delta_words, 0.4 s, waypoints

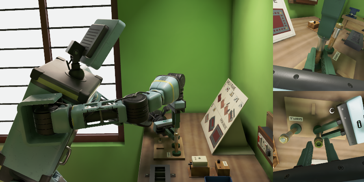R 164 534 1445, 0 100 1, -23 -1 97, 29. L 161 602 1450, 43 25 -87, -90 -1 -44, 15. Base. Camera 662, -1 25 97, 100 4 0

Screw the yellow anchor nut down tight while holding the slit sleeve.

R right 1 away 1 tipaway 0 close 29 L right 1 down 3 tipaway 0 close 15
